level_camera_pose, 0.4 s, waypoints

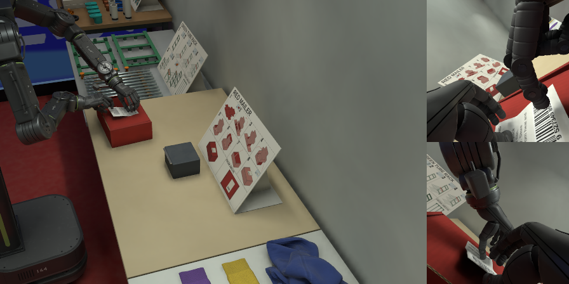R -398 1116 1691, 56 79 25, 72 -61 33, 18, tips 13 23 104, 20 55 105, 5 54 105, -8 34 56, -17 33 50. L -311 1134 1716, 32 90 -30, -69 44 58, 16, tips 13 -24 104, 18 -54 105, 3 -53 105, -10 -54 102, -23 -56 91. Base. Camera 1241, 2 60 80, 100 -4 0
R400779673556579525572439533018t500500500i500500500m500500500r500500500l500500500 L422784679532590470431544558016t500500500i500500500m500500500r500500500l500500500 B500500500

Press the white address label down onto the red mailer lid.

R405779665556579526571438534019m500501500 L422785680532590470431544558031t490514501
